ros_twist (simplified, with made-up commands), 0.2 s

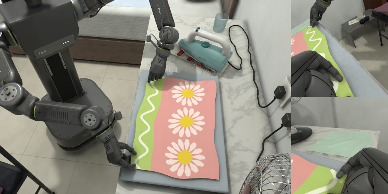R 764 -21 792, 45 55 -70, 78 -63 0, 17, tips 14 19 104, 13 60 105, 5 36 63, -8 34 56, -18 33 50. L 501 263 794, -20 -17 -97, -64 77 0, 17, tips 13 -18 104, 13 -60 105, 5 -36 63, -8 -34 56, -18 -33 50. Camera 1042 -182 1555, -48 37 -79, 61 79 0

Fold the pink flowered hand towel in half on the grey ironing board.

right_twist: {linear: {x: 0.000, y: 0.000, z: 0.000}, angular: {x: 0.00, y: 0.00, z: 0.00}}
right_gripper: {position: 0.002}
right_thumb: {thumb_x: 0.002, thumb_y: 0.012, thumb_z: 0.000}
right_index: {index_x: 0.002, index_y: -0.009, index_z: 0.001}
right_middle: {middle_x: 0.000, middle_y: 0.000, middle_z: 0.000}
right_ring: {ring_x: 0.000, ring_y: 0.000, ring_z: 0.000}
right_little: {little_x: 0.000, little_y: 0.000, little_z: 0.000}
left_twist: {linear: {x: 0.002, y: -0.001, z: 0.007}, angular: {x: 0.00, y: 0.00, z: 0.00}}
left_gripper: {position: 0.000}
left_thumb: {thumb_x: 0.000, thumb_y: -0.012, thumb_z: 0.000}
left_index: {index_x: 0.001, index_y: 0.012, index_z: 0.000}
left_middle: {middle_x: 0.000, middle_y: 0.000, middle_z: 0.000}
left_ring: {ring_x: 0.000, ring_y: 0.000, ring_z: 0.000}
left_little: {little_x: 0.000, little_y: 0.000, little_z: 0.000}
